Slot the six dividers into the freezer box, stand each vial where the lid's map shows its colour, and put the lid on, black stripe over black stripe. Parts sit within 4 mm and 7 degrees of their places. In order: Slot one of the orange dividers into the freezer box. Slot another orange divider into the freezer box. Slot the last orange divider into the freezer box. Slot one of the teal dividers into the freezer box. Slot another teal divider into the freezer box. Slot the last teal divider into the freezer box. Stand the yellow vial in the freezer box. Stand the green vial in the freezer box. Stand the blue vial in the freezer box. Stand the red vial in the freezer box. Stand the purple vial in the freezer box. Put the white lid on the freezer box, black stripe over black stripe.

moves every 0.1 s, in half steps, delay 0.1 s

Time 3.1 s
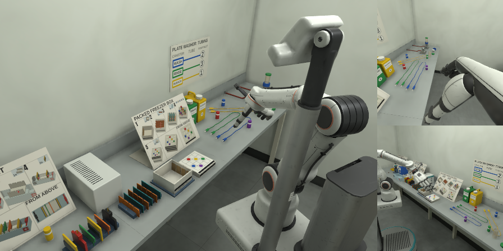C530 R584664549476588541576490564136t521485675i530648677m506649678r482650673l460647646e603580403

hold
Ri499500500m500498500
Ri497500500m500473498r500485502l500497502
Ri494500500m501437479r501441491l502469509
Ri493500499m502422446r502416458l509424494
Rm503443439r503428424l511413455
Rm502476455r501466433l506444432
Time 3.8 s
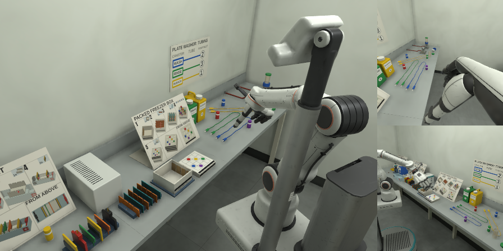C530 R584664549476588541576490564104t521484675i523646677m507574641r484574648l466590651e603580403

Rm501495482r501493464l502483451
Rm500498491r501500491l501500480
Rm500500494r501500497l501502494
Rr501501498 B498500505
Rl500501496 B494498517
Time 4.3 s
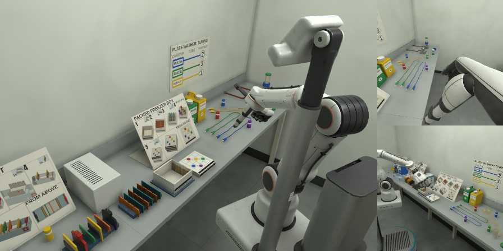C530 R584664549476588541576490564097t521484675i522643678m508562607r486557594l470555587e603580403

Rl500500498 B488496533
B482495548
B478494559
B475493565
B475492568
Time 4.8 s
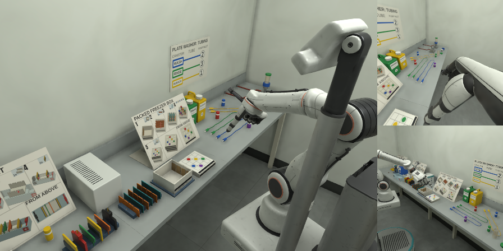C530 R570664538470588537564490576097t521484675i522643678m509562606r486557593l469555585e611580398

B476492566
B479493558
B483495546
B489497530
B495499514
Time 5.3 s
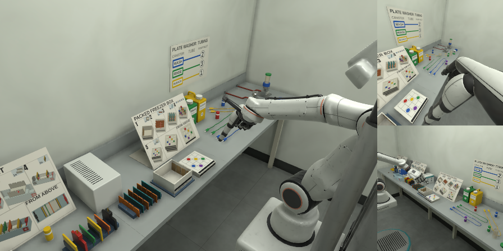C530 R556664522463588530547490588097t521484675i522643678m509562606r486557593l469555585e626580393

hold
hold
hold
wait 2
R500498500
Re503512497
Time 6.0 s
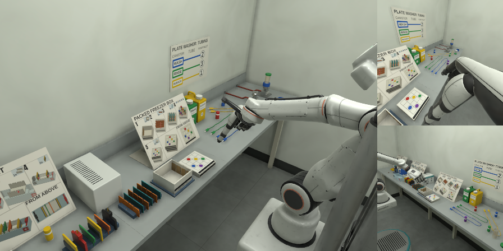C530 R555664521463588529546490588097t521484675i522643678m509562606r486557593l469555585e628580393

Re505524493
Re506532492
Re506536492
Re506540492
Re506542492
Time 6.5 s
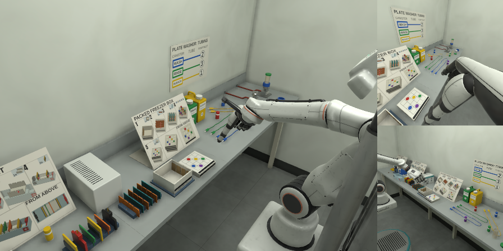C530 R555664521463588529546490588097t521484675i522643678m509562606r486557593l469555585e629587391

Re506544492
Re505544493
Re503540495
Re502534496
R501500502e503530497
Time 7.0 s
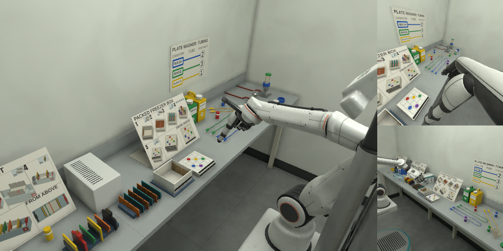C530 R555664521463588529546490588097t521484675i522643678m509562606r486557593l469555585e630598389

Re502522499
R500500500
hold
hold
hold
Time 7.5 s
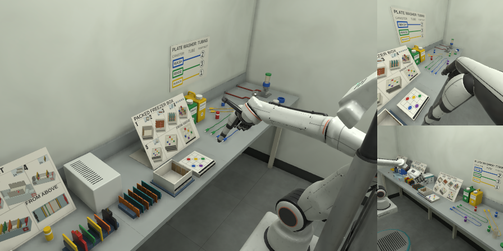C530 R555664521463588529546490588097t521484675i522643678m509562606r486557593l469555585e631603389

R501502502
R501510502e500514500
R500522500e500526500
R500528500e501532502
R500522500e500526500
hold
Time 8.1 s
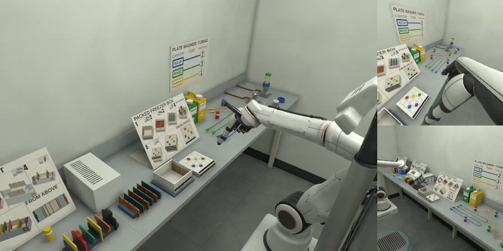C530 R555668521463588529546491588097t521484675i522643678m509562606r486557593l469555585e631607389

hold
hold
hold
hold
R483500496499488496500t500503501i499499500
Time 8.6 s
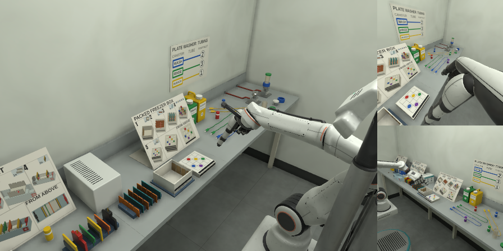C530 R555670521463588529546490588097t521484675i522643678m509562606r486557593l469555585e631609389

R467500491496474493500t500509501i499493500
R461498491495468491500t500511501i500491500
R463498490496470493500t500511500i500492499
R461498488498470491500t500512500i500492499
R461498488498468491500t500513500i500489500
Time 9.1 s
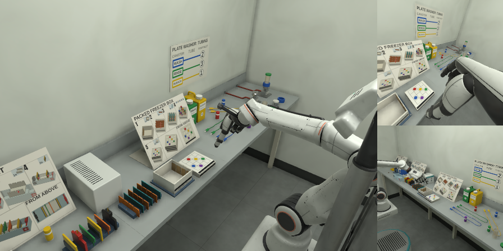C530 R547670518464591518524491597078t522497676i521632678m509562606r486557593l469555585e629608390

R460498489498468491500t500513500i500488500
R461500491498470491500t500512500i500488500
R461498488498470491500t500512500i500489500
R461500488499468493500t500511500i500488500
R461498488499468493500t500510500i500488500
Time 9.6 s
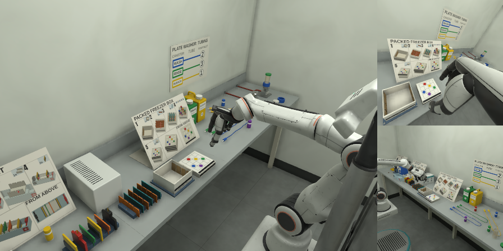C530 R536670514469595506494492599050t522517677i521614678m509562606r486557593l469555585e626606395

R461500488499470493500t500509500i500488500
R458498488501470492500t500509500i500488500
R460500487501470492500t500510500i500488500
R460500487502470493500t500510500i500487500
R460498487502468493500t500510500i501487500
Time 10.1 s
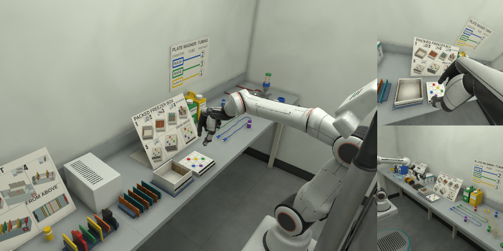C530 R525670510478597499465493593026t522531677i522596678m509562606r486557593l469555585e622603401

R460498487504468492500t500510500i501487500
R460498487504470492500t500510500i501494500
R460500484503470495500t499511500i500494500
R460500484503470495500t500511500
R460500487505468493500t500501499i500496499
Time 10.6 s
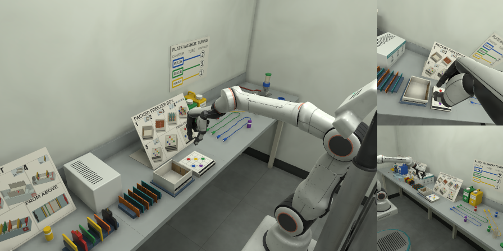C530 R515670506486599497439494579003t521547677i523582679m509562606r486557593l469555585e618601408

R460500487505468493500t501504499i501493498m500500497r500500498l501501498
R462500485506470495500t500503500i500500499m500500499r499500500l501500500
R460498484506470495500t500503500i500498500
R460498484506470495500t500505499i500497499m500500498r500500498l500500498
R462500485506470495500t500508497i501492497m500500495r500500496l501500496
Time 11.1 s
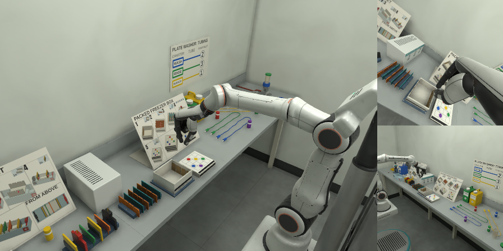C530 R504669502494600500418495557000t522553676i523577678m509562604r486557593l470555584e612600414

R463500484507470496500t500499500i500502500m500500501r500500501l500500501
R463500484507470496500t500501500i500501500m500500502r500500501l500500501
R463500484506470498500t500500501i500502501m500500499r500501499l500501499
R462500482507470499500t500504499i500496499m500500496r500501496l501501496
R463500484509470498500t501507498i501494498m500500495r500500496
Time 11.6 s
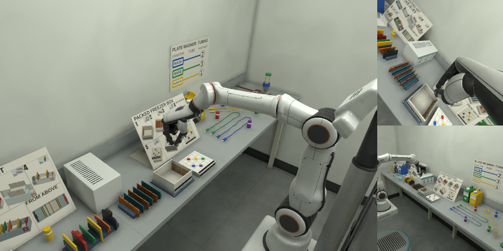C530 R493670498498600507405496531000t522555676i524576677m509562602r486557591l470556582e606600420

R463502484509470498500t499498501i499504501m500500503r500500503l500500503
R463504484509470498500m500500503r500500503l500500502
R466504484508470501500r500500503l500500503
R465506483508468501500m500500503r500500502l500499502
R466506484508470501500
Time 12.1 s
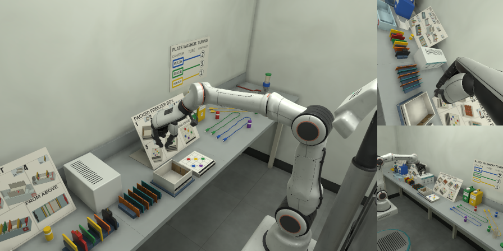C530 R483671495497599515400497502000t521553677i523579678m509562603r486557592l470556583e600600425

R466508484508470501500l501499501
R467508486508470501500r500500501
R467512486507470502500
R469514484508470504500
R469516484508470504500
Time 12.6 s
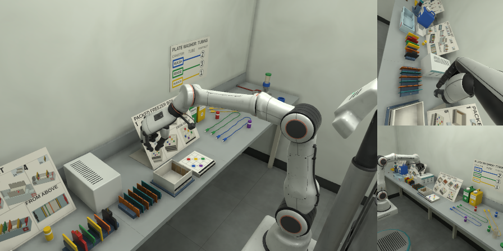C530 R473674491492597522404498473000t521553677i523579678m509562605r486557594l470555585e593602430

R470516486508470504500
R474522488508470504500
R477524488509470505500
R478528490508470506500
R482530491507470505500
